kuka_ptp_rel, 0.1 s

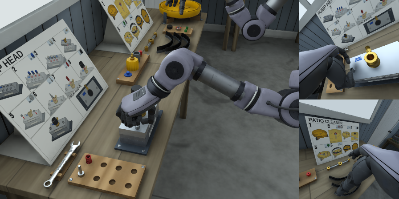R joints 25 -7 123 153 106 -139, 554 -177 1076, 28 18 -94, 62 -78 3, 96, tips 15 -12 123, 26 105 124, 5 106 125, -16 106 122, -40 102 103. L joints 13 33 100 20 -77 23, 536 473 943, 0 0 -100, -95 -31 0, 14, tips 15 -26 108, 23 -66 109, 5 -44 75, -11 -39 66, -27 -37 60. Torso joints 569. Base. Camera 339 1052 1474, 21 -78 -59, -97 -26 0

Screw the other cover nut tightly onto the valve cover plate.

R: PTP_REL {A1 0.03, A2 0.08, A3 -0.02, A4 0.06, A5 0.02, A6 0.02}
L: PTP_REL {A1 -0.07, A2 -0.35, A3 0.03, A4 -0.63, A5 -0.07, A6 0.50}
L: GRIP(12.2)
L: SET_thumb({thumb_x -0.2, thumb_y -1.8, thumb_z -0.5})
L: SET_index({index_x 0.1, index_y 1.6, index_z 0.2})
